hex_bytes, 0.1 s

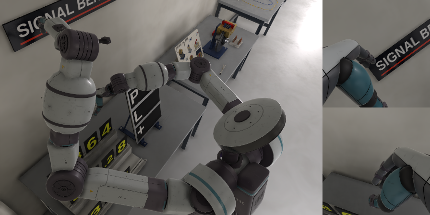R -264 1067 820, -20 91 -37, -83 4 55, 26, tips 21 35 153, 30 82 155, 6 81 155. L -305 549 704, -34 87 36, 59 49 -64, 119, tips 21 14 152, 30 -130 154, 6 -130 154. Camera 1511, 9 77 63, 99 -11 0

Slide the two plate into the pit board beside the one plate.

8EB7E28CA7E280980DC8A8008008008008008008008008007FF800800800800800000800800800800800800800800800
